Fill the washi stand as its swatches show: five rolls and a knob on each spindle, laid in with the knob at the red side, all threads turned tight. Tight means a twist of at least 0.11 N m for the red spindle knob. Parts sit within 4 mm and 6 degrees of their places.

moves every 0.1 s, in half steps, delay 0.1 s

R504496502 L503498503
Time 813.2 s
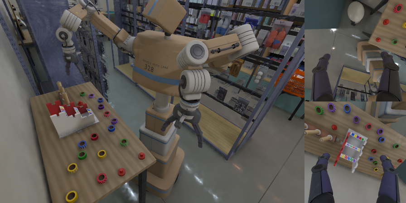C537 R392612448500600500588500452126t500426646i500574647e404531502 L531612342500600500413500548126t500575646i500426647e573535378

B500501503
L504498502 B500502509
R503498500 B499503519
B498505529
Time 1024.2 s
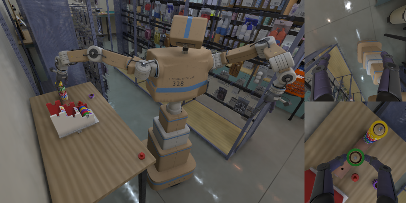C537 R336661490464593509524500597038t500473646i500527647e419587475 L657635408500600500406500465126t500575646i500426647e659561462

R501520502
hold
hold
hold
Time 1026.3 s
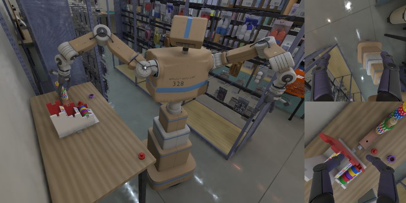C537 R364644452471595504512500599055t500464646i500535647e431559474 L658635408500600500406500465126t500575646i500426647e659561462

R581514419499492493500e500496487
R585516421499492493500
R583516425498492491500
R587518426498490491500
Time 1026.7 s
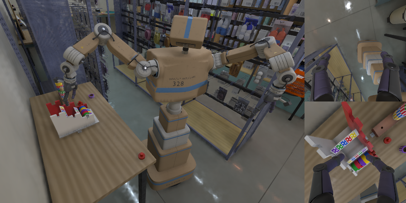C537 R381647434474597502506500600055t500464646i500535647e432557472 L657635408500600500406500465126t500575646i500426647e659561462

R588518428498490491500
R589516432499492493500
R589516435501492492500
R591516437501490492500
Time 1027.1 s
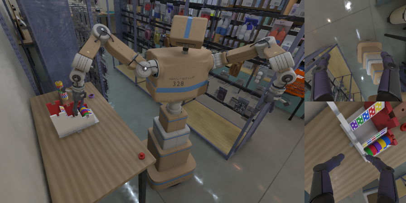C537 R399651418479598500500500600055t500464646i500535647e431557465 L657635408500600500406500465126t500575646i500426647e659561462

R593518437499490493500
R596518440499492493500
R597516444499492493500
R600516445498492491500
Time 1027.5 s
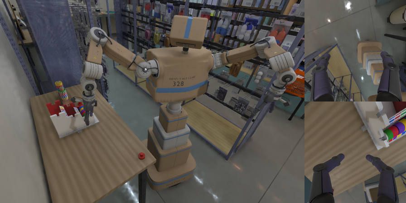C537 R419656404484599500493499600055t500464646i500535647e429559454 L657635408500600500406500465126t500575646i500426647e659561462

R598516449499492493500
R602516450501490492500
R603516452501490492500
R602516453499492493500
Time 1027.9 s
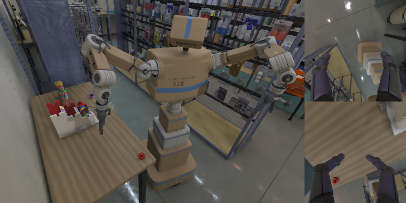C537 R440660393488599499487499599055t500464646i500535647e429564439 L658635408500600500406500465126t500575646i500426647e659561462

R606516455499492493500
R604514459499492493500
R606514461501492492500
R608514464501490492500
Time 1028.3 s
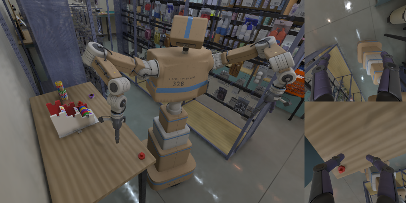C537 R461664383492600499481499598055t500464646i500535647e435567422 L658635408500600500406500465126t500575646i500426647e660561462

R611514464501490492500
R606516468499492493500
R600518473499492493500
R574520482499492493500
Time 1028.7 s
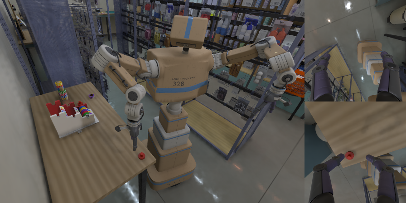C537 R484668375497600500475499597055t500464646i500535647e451565407 L658635408500600500406500465126t500575646i500426647e660560462

R546518490
R522512495
R509504498
R503498500
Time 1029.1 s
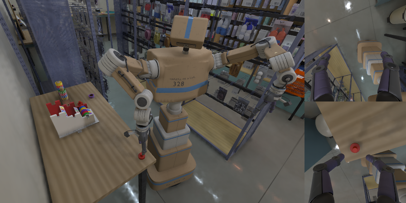C537 R492672373499600500473500596055t500464646i500535647e459567401 L658635408500600500406500465126t500575646i500426647e660560462

hold
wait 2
R500504503t500505500i500495500
R500510503
R501516502t500505500i500495500
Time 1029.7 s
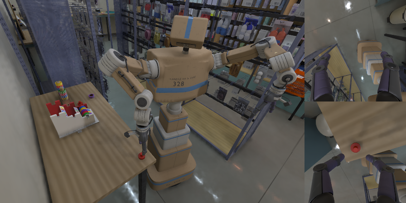C537 R493673373499600500473500596053t500465646i500535647e459567400 L658635408500600500406500465126t500575646i500426647e660560462

R501522502t500505500i500495500
R501528502t500505500i500495500
R500530503t500505500i500495500
R500530503t500505500i500495500
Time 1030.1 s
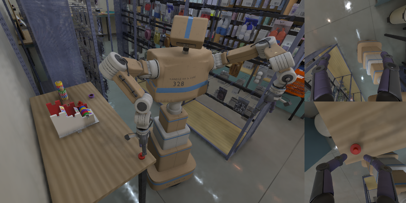C537 R493678372499600500473500596040t500472646i500528647e461570398 L658635408500600500406500465126t500575646i500426647e660560462

R500532503t500505500i500495500
R500528503t500505500i500495500
R500522503t500505500i500495500
R500512503499498498500t500505500i500495500
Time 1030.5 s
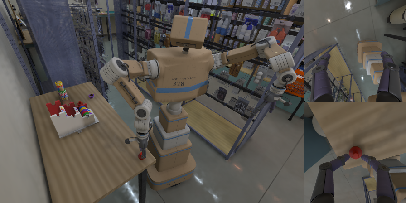C537 R493685373499600500473500596028t500478646i500522647e462574395 L658635408500600500406500465126t500575646i500426647e660560462

R500504503t500505500i500495500
Rt500505500i500495500
Rt500505500i500495500
Rt500501500i500498500
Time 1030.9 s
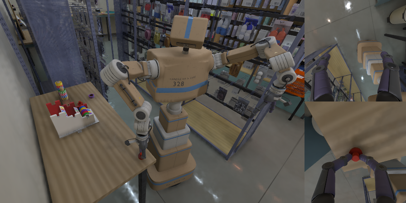C537 R493687372500600500472500596016t500484646i500517647e462576395 L658635408500600500406500465126t500575646i500426647e660560462

Rt500508497i500487495
R498494501t500515492i500476488
R490480501t500521489i500469483
R476464499
R448458497500496500500t500520490
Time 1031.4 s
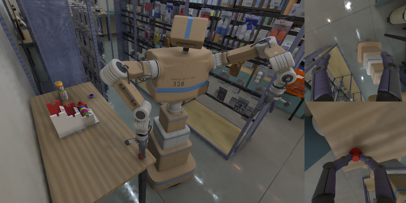C537 R492686372500600500472500596012t500487645i500515646e461575396 L658635408500600500406500465126t500575646i500426647e660560462

R420458492500494500500
R401462492501494502500
R394464495501492502500
R391464501498492501500
